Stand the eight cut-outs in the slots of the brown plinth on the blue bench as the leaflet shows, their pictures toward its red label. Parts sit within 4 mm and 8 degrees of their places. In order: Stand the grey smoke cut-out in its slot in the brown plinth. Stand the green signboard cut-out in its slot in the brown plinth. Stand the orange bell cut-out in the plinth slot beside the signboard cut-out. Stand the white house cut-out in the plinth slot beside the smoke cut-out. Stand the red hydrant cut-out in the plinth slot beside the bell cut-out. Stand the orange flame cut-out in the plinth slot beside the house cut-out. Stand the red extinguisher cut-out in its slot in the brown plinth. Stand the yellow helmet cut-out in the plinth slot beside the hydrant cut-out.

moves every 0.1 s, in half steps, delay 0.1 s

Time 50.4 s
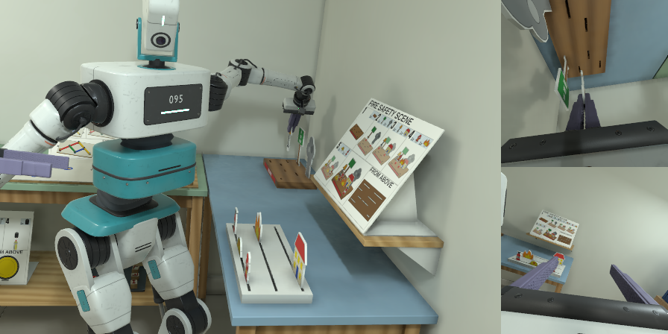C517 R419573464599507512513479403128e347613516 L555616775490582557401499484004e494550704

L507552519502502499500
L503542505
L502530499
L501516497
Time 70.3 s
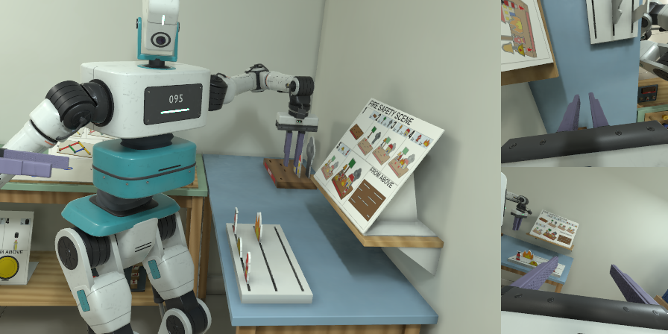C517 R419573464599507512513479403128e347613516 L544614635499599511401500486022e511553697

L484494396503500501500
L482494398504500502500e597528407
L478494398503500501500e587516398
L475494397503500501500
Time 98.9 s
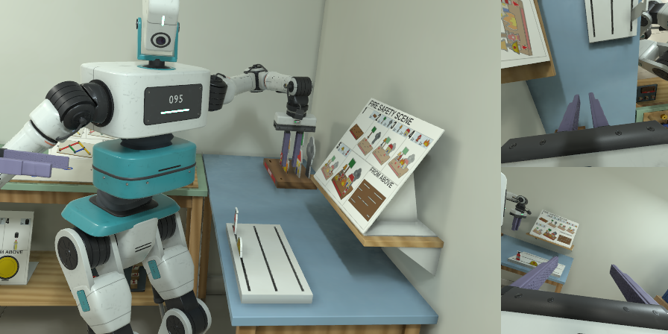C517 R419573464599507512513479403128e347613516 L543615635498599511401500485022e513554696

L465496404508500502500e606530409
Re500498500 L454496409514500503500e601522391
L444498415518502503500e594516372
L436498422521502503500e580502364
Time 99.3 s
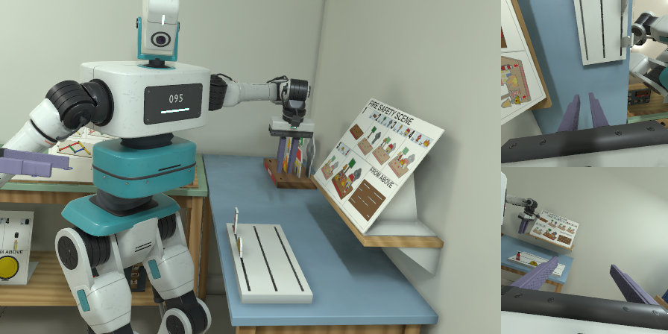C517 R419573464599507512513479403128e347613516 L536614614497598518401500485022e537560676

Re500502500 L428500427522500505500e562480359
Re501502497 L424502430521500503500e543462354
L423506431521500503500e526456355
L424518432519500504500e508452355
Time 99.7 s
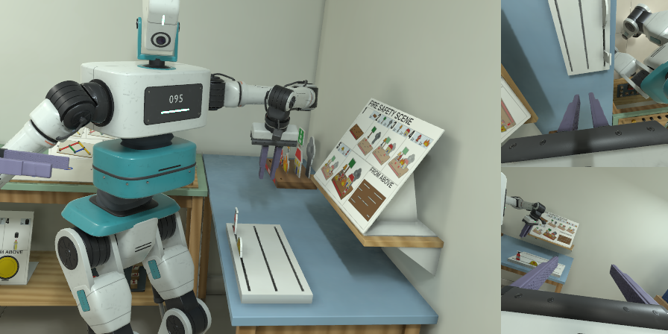C517 R419573464599507512513479403128e347613516 L521614597496594535401500486022e551557644

L430534435515498505500e494466371
L443550444509498504500e488500396
L460562459
L476558473
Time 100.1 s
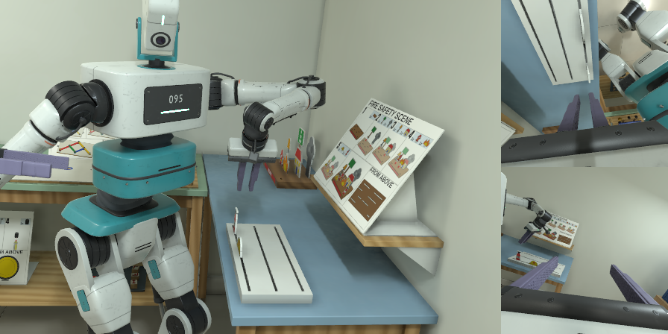C517 R419573464599507512513479403128e347613516 L506621584494588547401501486022e551551614

L489542486
L497526495498500501500
hold
hold
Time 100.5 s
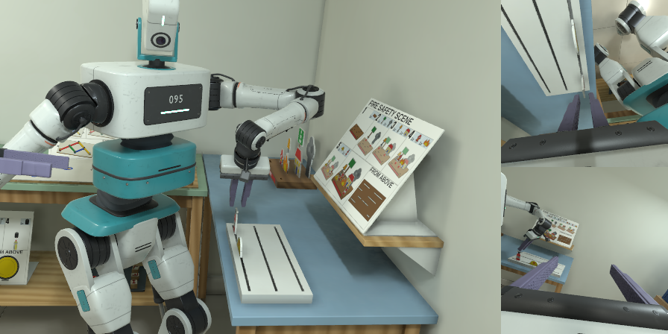C517 R419573464599507512513479403128e347613516 L503630580493588547401500486022e550556608

hold
hold
hold
L500508500
L499518503
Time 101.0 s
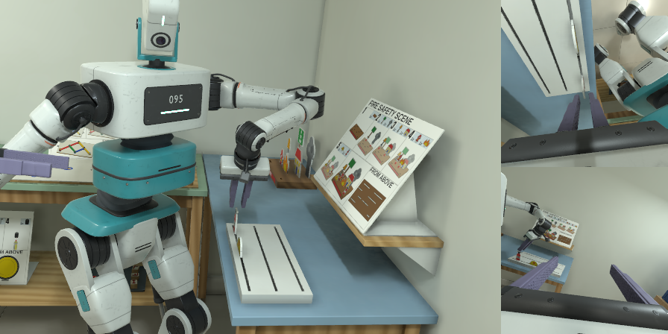C517 R419573464599507512513479403128e347613516 L503630580493588547401500486022e550556609

L500532507
L499544510
L499550510497500499500
L499548510
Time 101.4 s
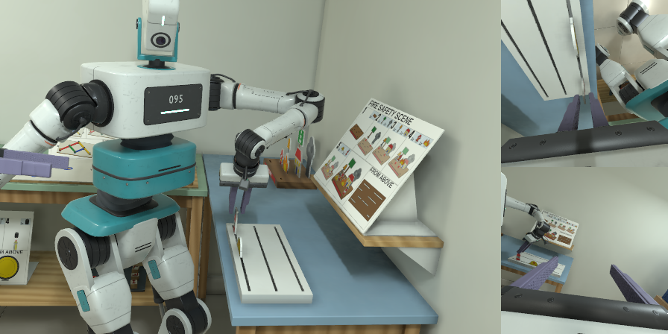C517 R419573464599507512513479403128e347613516 L503637581493588547401500486022e550560609

L500534507
L500522504
hold
hold
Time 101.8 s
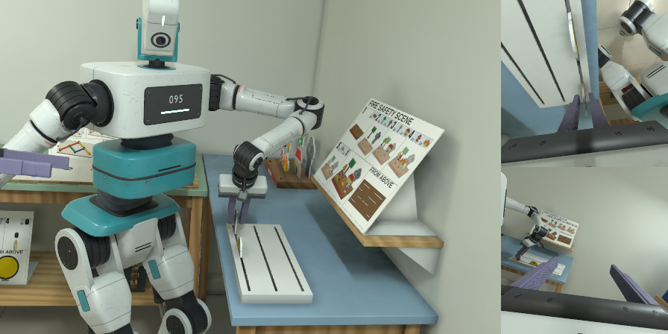C517 R419573464599507512513479403128e347613516 L503645583493589546401500486022e550564610

L500500500500500500478
hold
hold
hold
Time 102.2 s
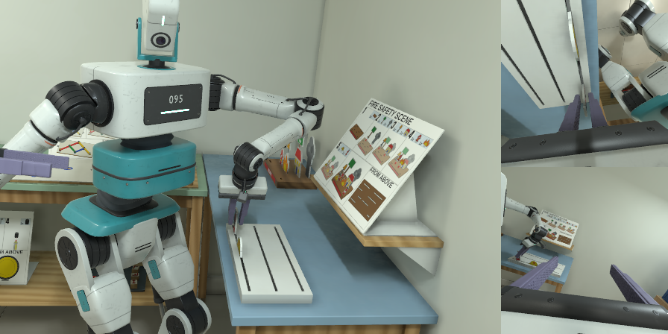C517 R419573464599507512513479403128e347613516 L503645583493589546401500486009e550565610

hold
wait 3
L500490500
L501476502
L505454504
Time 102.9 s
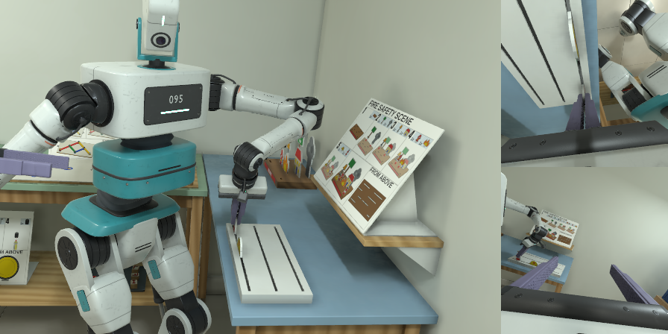C517 R419573464599507512513479403128e347613516 L503645583493589546401500486005e550564610

L511438510
L531436526497500499500
L553444542494500499500
L570460555489500498500e506466617
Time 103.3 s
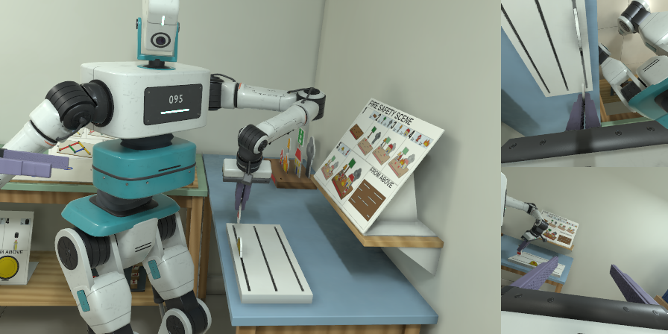C517 R419573464599507512513479403128e347613516 L506633586494589544401500486005e552557617

L578474559485500498500
L580484563482500497500
L580490566478502495500
L576492568478502495500
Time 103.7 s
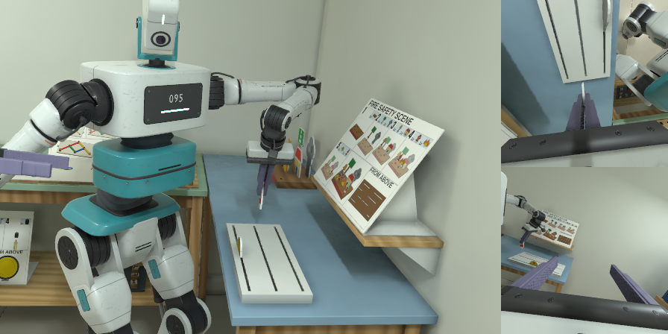C517 R419573464599507512513479403128e348613516 L523626599494594533401499485005e550553647

L569492572481500496500
L562494579482500495500
L553494587485500495500
L538496594489500498500
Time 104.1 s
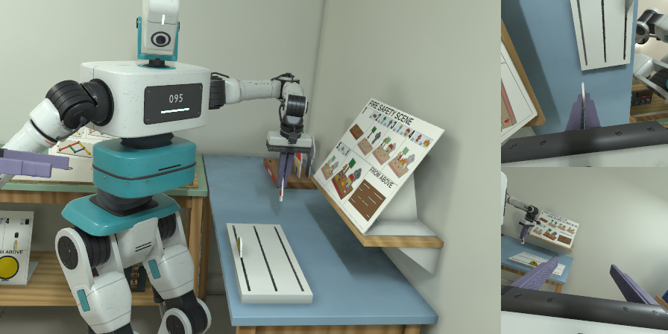C517 R419573464599507512513479403128e348613516 L538624615497599517401500486005e534557679

L527498599493498497500e398530579
L519500604499498498500e405530560
L511498607503500501500e411526547
L507498607508500502500e424510534
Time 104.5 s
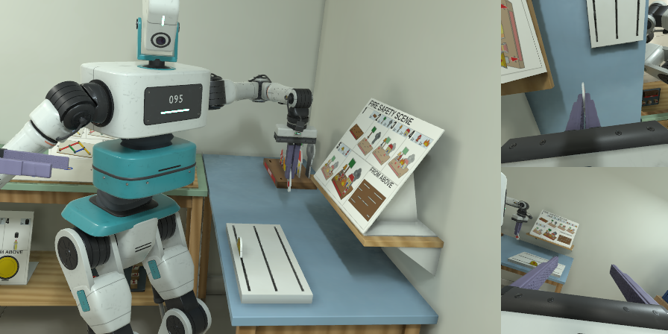C517 R419573464599507512513479403128e347613516 L545624637499599510401500485005e512563697

L505498608513500501500e433484528
L504498611517500504500e443462522
L501496610519500504500e449448513
L501494610523500502500e459452510
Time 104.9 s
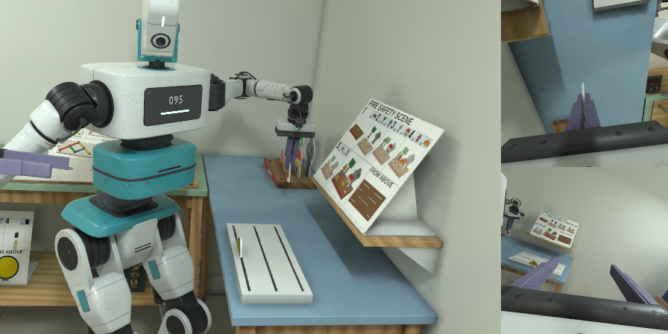C517 R419573464599507512513479403128e347613516 L545623661497598517401499485005e496561704

L503494612523500502500e465470505
L501496610523500502500
L500500612523500502500
L499508610521500503500
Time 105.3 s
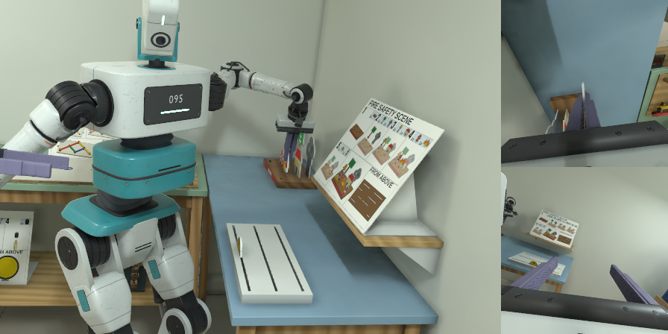C517 R419573464599507512513479403128e347613516 L546622686495594533401500485005e487553705

L500516604518500503500e478490502
L499530588513500501500e482498502
L501542568507500500500e491500501
L502550544e498504501
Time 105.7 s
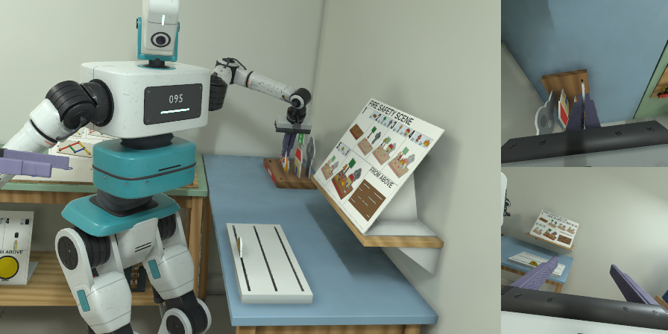C517 R419573464599507512513479403128e347613516 L545626709492589545401499485005e482550706

L501552521e507506500
L500542507e507506500
L500528500
L501516497
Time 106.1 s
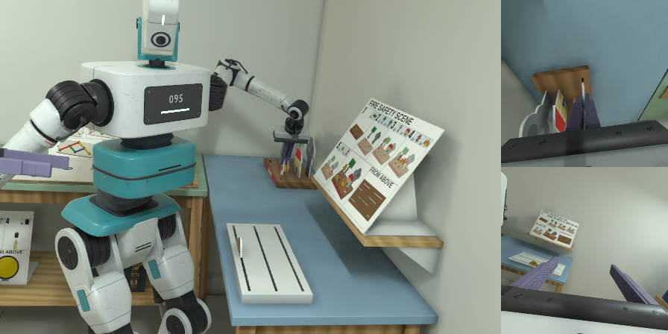C517 R419573464599507512513479403128e347613516 L545636715492588546401499485005e483551706

hold
hold
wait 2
L500502500
L500504500
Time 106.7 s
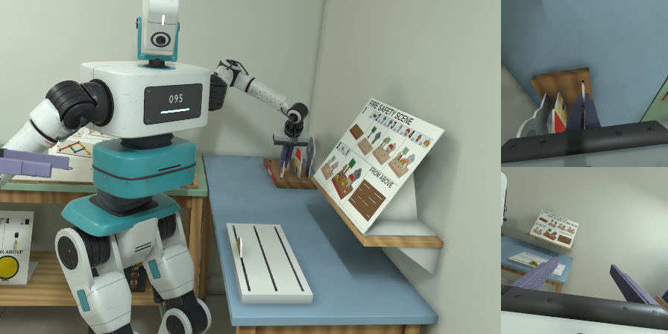C517 R419573464599507512513479403128e347613516 L546638715493589546401499485005e484551705

L500508500
L500510500
L500512500
L500512500
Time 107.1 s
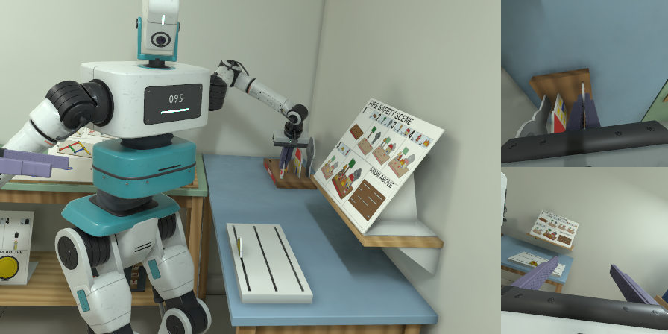C517 R419573464599507512513479403128e347613516 L545640715492588546401499485005e485551705

L500510500
L500510500
L500512500
L500512500
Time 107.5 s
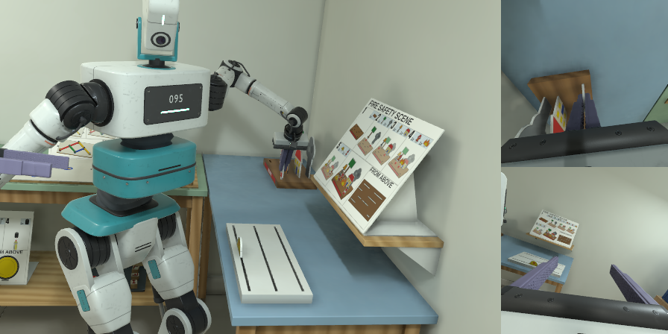C517 R419573464599507512513479403128e347613516 L545642715492588546401499485005e485552705

L500510500
L500506500
hold
hold
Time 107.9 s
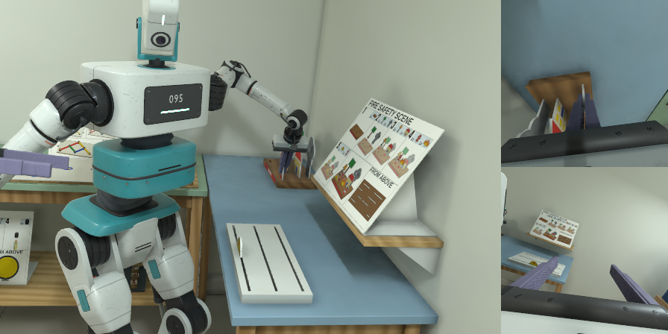C517 R419573464599507512513479403128e347613516 L546644715493588546401499485005e486552705

L500502500500500500517
hold
hold
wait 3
L500494500
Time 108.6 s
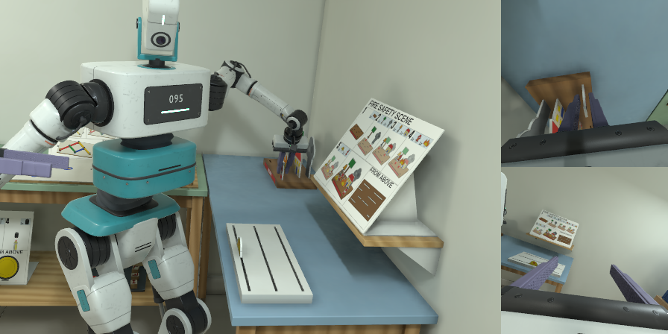C517 R419573464599507512513479403128e347613516 L545645715492588546401499485022e487552705

L500482500
L500466496e485502502
L501444490
L502424480
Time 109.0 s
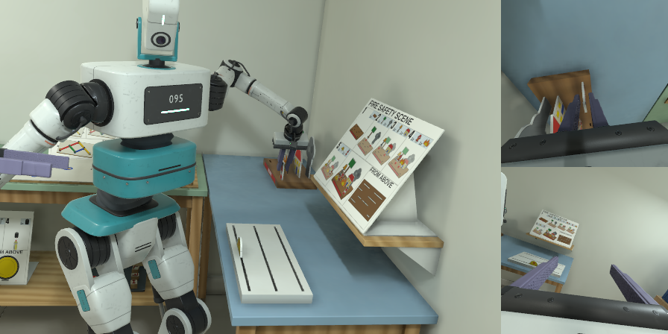C517 R419573464599507512513479403128e347613516 L546640715493589546401499485022e485552705

L499410465497500499500e486490500
L499410446496500500500e491492501
L498420430493500500500e505476497
L497440414487500499500e516462492
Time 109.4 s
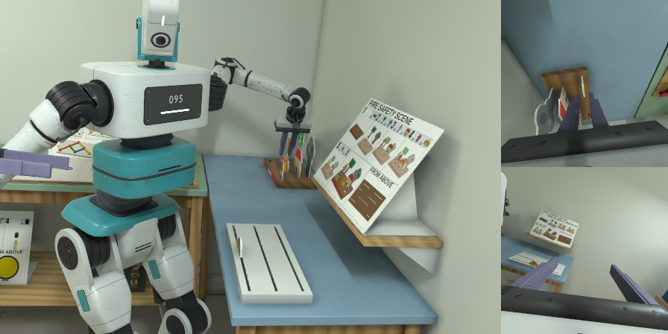C517 R419573464599507512513479403128e347613516 L546622707494590544401500485022e481550706

L495460399483500499500e521464492
L494478390480500498500e523474492
L495496384477500498500e530500495
L494506383476500499500
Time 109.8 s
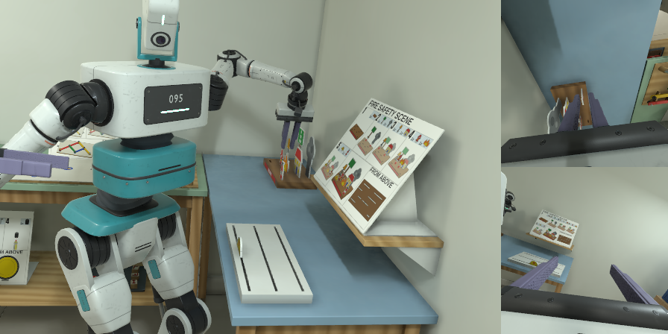C517 R419573464599507512513479403128e347613516 L545612686496594534401500486022e485542704

L494510383477498498500
L494512383479498497500
L494510383482500497500
L495508384486500500500
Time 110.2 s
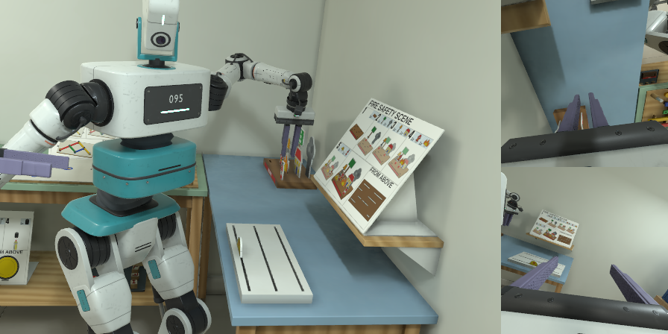C517 R419573464599507512513479403128e347613516 L543613660498598518401500485022e494546703

L496508386490500499500
L496504389
L491502392498500501500
L483502395501500502500
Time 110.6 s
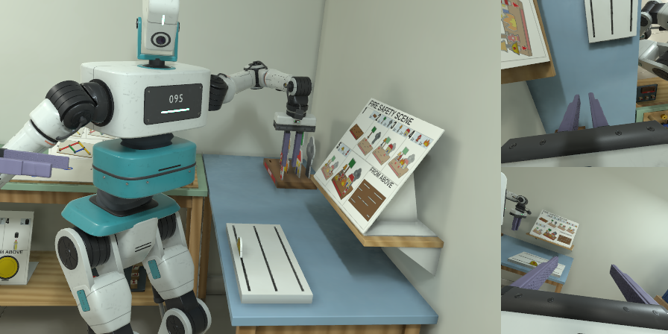C517 R419573464599507512513479403128e347613516 L543615635499599512401501486022e513552696

L475500397506500501500
L466498398510500501500e605544386
L461500401514500503500e593530367
L458498404514500503500e576508362
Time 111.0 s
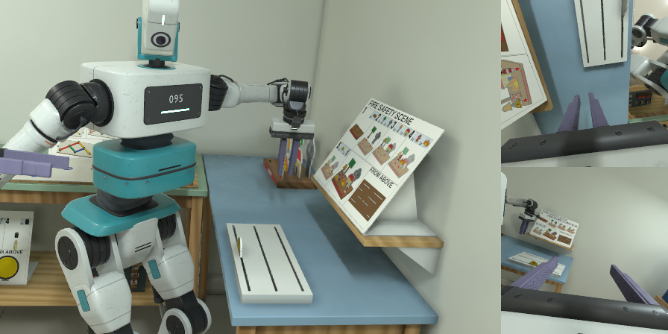C517 R419573464599507512513479403128e347613516 L537615612498599516401500486022e537563675

L453500404515500505500e559486358
L453500407518500503500e544468353
Re499500498 L451500408518502503500e525454354
L450502406517502504500e508444360
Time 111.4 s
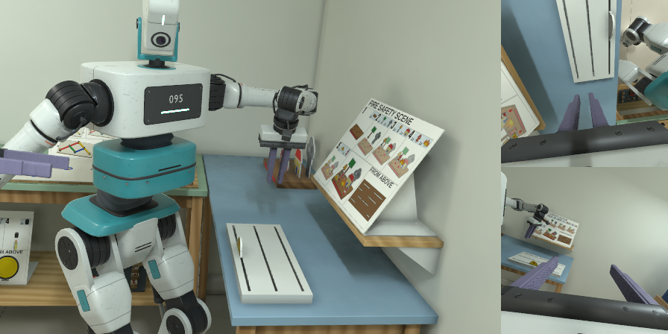C517 R419573464599507512513479403128e347613516 L527615591495595530401500485022e551561643

L451506408517500504500e491444363
L451514408517500504500e475450364
L452526410514500503500e462460370
L455542415509500504500e459490386
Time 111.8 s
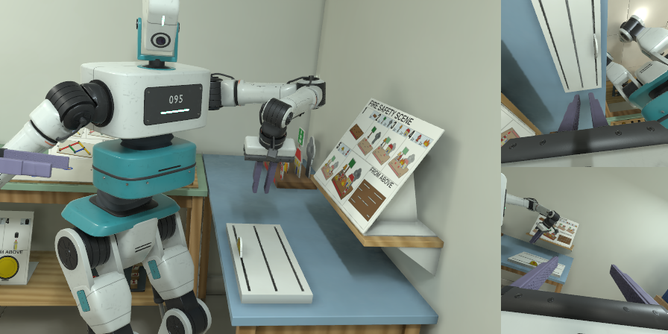C517 R419573464599507512513479403128e347613516 L517616571494590543401500486022e550549611

L462558422507500503500
L469572437
L479576456
L488568474
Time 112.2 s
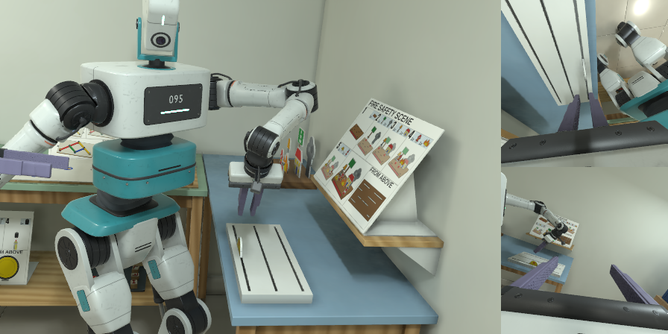C517 R419573464599507512513479403128e347613516 L508628554493586550401500485022e541552588

L495548489
L500528496
hold
L500502500500500500500
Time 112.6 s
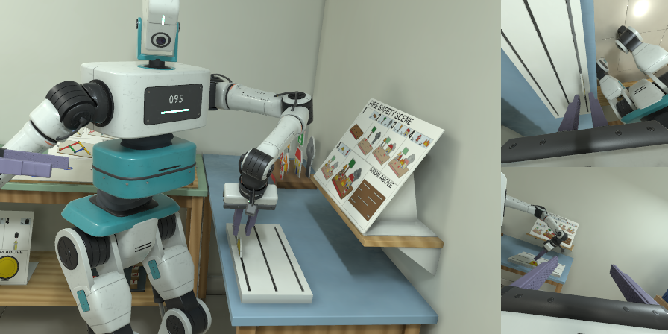C517 R419573464599507512513479403128e347613516 L507639551492587549401499486022e538558584

L500500500
hold
hold
L498508501
L499518503
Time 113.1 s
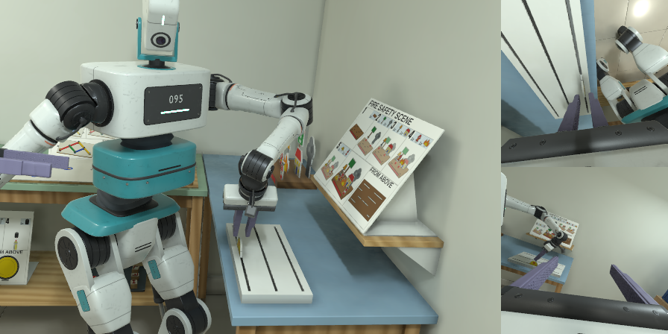C517 R419573464599507512513479403128e347613516 L507639551492587549401499486022e538558584

L500532507
L500542512499502498500
L499538510
L500524504499500498500
